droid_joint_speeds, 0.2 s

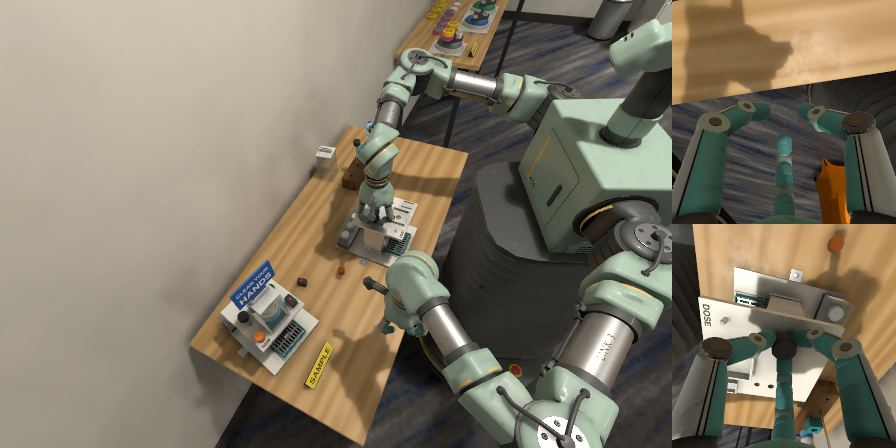R joints 103 15 -105 96 -107 93 -92, 485 -20 171, 0 0 -100, 79 -61 0, 21, tips 0 -18 145, 16 9 146, -16 10 146. L joints 90 57 -93 121 -125 107 -60, 420 274 140, 0 0 -100, 0 -100 0, 34, tips 0 25 147, 22 -12 147, -22 -13 147. Torso joints 305. Base. Camera 494 548 884, 11 -60 -79, -99 -9 -7

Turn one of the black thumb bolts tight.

[-0.15, 0.05, 0.23, 0.03, -0.25, 0.22, 2.07, 0.96, 0.000, 0.020, -0.010, -0.024, -0.011, -0.020, 0.021, -0.010, -0.015, 0.00, 0.00, 0.00, 0.00, 0.00, 0.00, 0.00, 0.76, 0.000, 0.000, 0.000, 0.000, 0.000, 0.000, 0.000, 0.000, 0.000, -0.001, 0.000, 0.000, 0.00]
